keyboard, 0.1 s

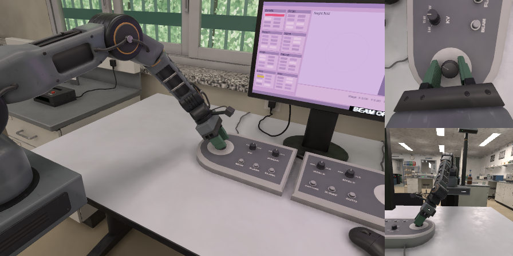R 112 443 785, 59 80 -8, -29 12 -95, 38. Camera 505, 1 45 89, 100 -2 0

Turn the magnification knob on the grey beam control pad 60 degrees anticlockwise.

> a1 q4 x12
